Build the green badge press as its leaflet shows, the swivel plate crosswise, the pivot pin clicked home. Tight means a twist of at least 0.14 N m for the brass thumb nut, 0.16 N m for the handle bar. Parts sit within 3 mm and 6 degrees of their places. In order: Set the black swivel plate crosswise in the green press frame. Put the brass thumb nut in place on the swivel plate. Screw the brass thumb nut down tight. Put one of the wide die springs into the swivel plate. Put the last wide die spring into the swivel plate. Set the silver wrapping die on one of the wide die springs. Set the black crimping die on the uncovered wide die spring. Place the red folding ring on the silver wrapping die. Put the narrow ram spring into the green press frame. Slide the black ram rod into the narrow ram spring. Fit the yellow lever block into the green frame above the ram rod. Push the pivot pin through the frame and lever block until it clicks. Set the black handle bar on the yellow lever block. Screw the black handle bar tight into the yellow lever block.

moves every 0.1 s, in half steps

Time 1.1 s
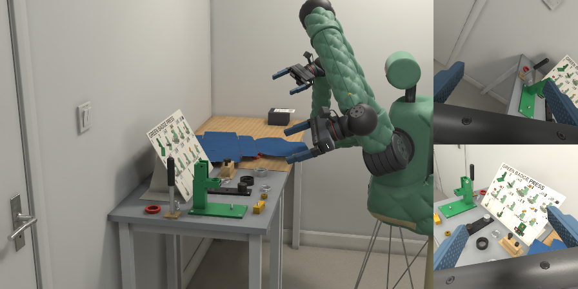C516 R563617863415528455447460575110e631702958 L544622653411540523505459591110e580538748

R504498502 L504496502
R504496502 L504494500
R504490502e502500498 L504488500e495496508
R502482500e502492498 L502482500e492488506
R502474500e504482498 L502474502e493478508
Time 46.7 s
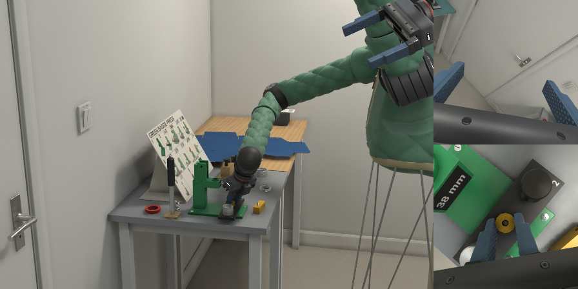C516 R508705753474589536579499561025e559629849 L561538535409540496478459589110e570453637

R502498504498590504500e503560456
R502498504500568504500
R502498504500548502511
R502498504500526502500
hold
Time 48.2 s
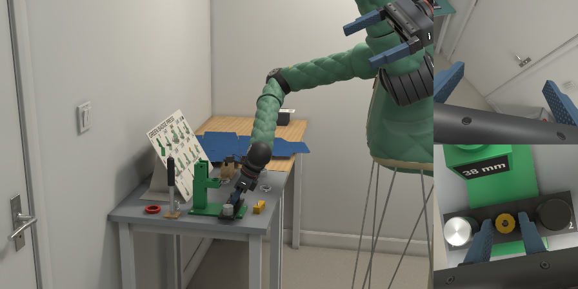C516 R507705753455589505509499600036e564611864 L562538535409540496478459589110e570454636

R502498500498384500500
R502496500498388500500e494388524
R502496500498400498500
R500494498500416498500
R502498498500426498500e436378446
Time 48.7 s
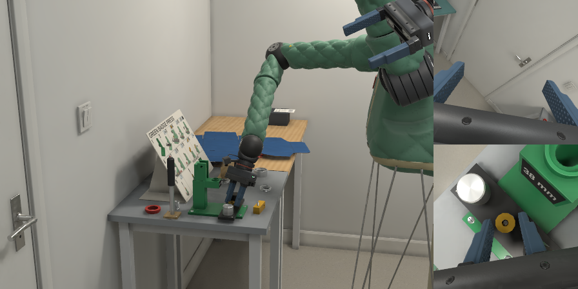C516 R508705753469589467426499568036e562585868 L562538535409540496478459589110e570454636

R502496500498440498500
R498494504498466500500
hold
hold
hold
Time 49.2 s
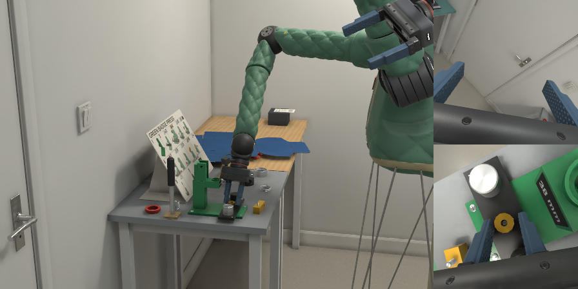C516 R507705753479589459410500545036e555570861 L561538535409540496478459589110e570454637

R504498500500500498465
hold
hold
hold
R502500500502510500500
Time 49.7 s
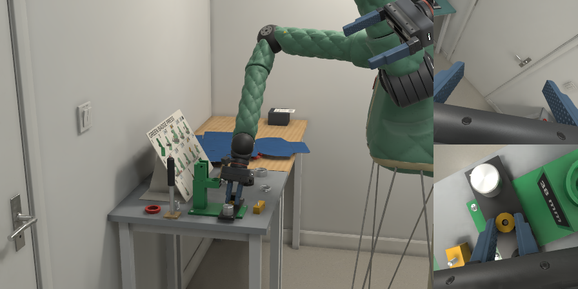C516 R508705753480589459410501544025e554569860 L562538535409540496478459589110e570454636

R502500498502536500500e534578538 Le489502511
R502500500500560502500e553618553
R502500502498568502500
R502500500498580500500e535610518
R502500500498596500500e518608493
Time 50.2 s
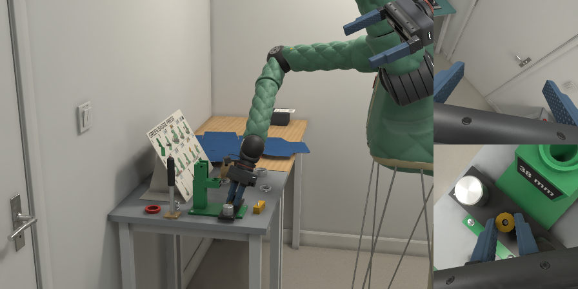C516 R508705753465589472436499577025e565594870 L562538535409540496478459589110e570453636

R500500500498608500500e502604474
R500500500496618500500e487602453
R502500500496622500500e476596437
R502500502496628502500
R502500502496624502500e479590425
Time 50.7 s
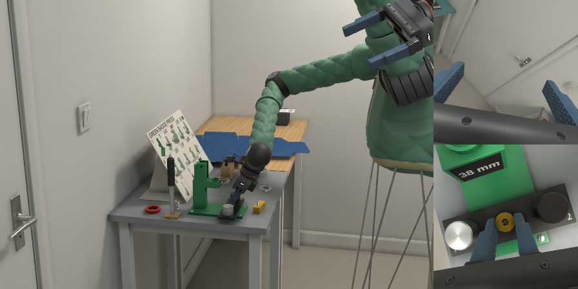C516 R508705753460589521543498590025e562619858 L561538535409540496478459589110e570454637

R502500502498624502500
R504500502498620502500e490580431
R504500502498602504500
R506500502500584504500
R506500502500560502500
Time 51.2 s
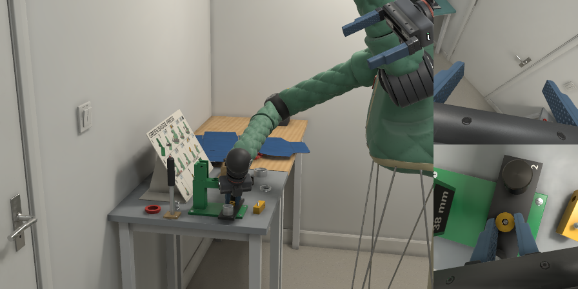C516 R508705753491589545597499523025e560637843 L561538535409540496478459589110e570453637

R506500502500540502511
R506500502500520500500
hold
hold
R500498502498478502500
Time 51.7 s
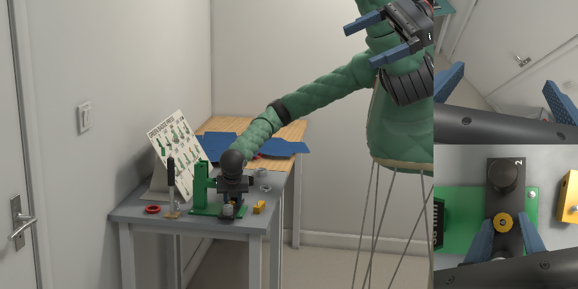C516 R509705753501589546600499499036e561641841 L562538535409540496478459589110e570454637

R498498504498432500500
R498496504500392500500e489426549
R500496502500378500500
R502496502498378500500e508418566
R502498502498376500500
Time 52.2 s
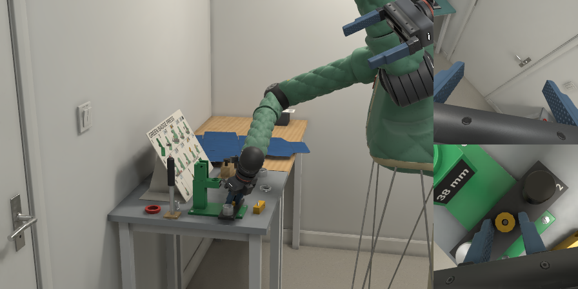C516 R508705753466589531566499575036e561625853 L562538535409540496478459589110e570453637

R500496500498372500500e525412575
R500498498498372498500e524408569
R500496498498378498500e520406557
R502498500498386498500e511406541
R502498500498396498500e491400519
